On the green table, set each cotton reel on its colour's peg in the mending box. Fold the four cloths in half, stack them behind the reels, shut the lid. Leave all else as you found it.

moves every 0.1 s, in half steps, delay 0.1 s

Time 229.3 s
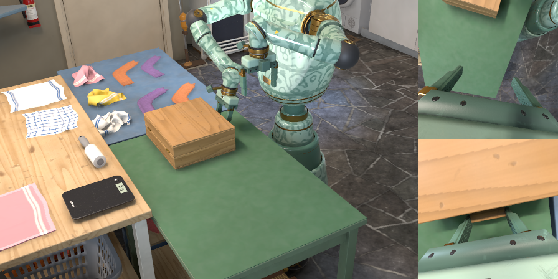C531 R498783738477597489455499589096e475686791 L531707660500600500589500545109e599673646

R502498502
hold
R502492502
R504484502500500500505
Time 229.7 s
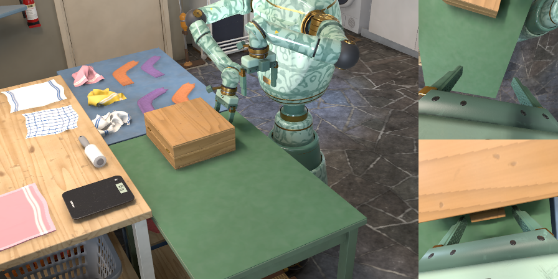C531 R498783739477597488454500589100e475686791 L531707660500600500589500545109e599673646

R510466505
R514446507500502500505
R513428511
R513416515
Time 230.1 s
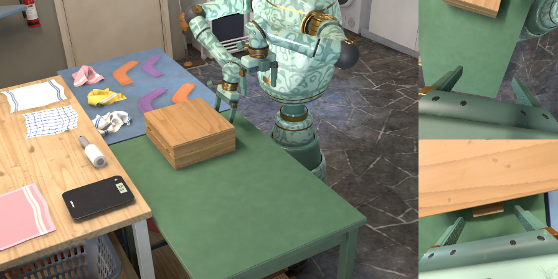C531 R500774740477597488455500589110e474678792 L531707660500600500589500545109e599673646

R501414522
R484416527
R468420532
R462424534
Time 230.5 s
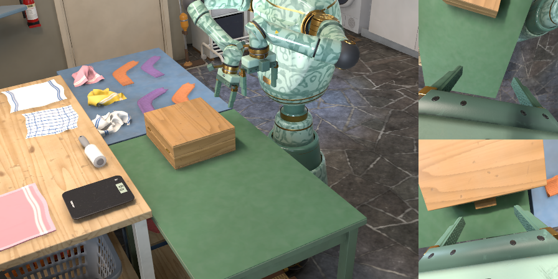C531 R499756744477597488455500589110e472663800 L531707660500600500589500545109e599673646

R464430532
R466438530
R475452522
R483470515
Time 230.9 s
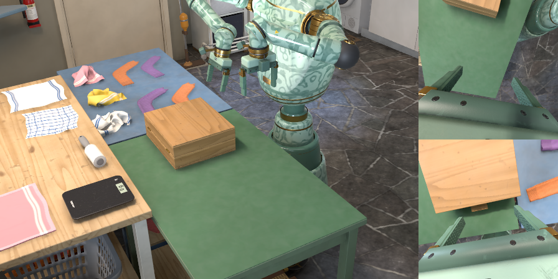C531 R491743751477597488455500589110e471654813 L531707660500600500589500545109e599673646

R492484507
hold
hold
hold
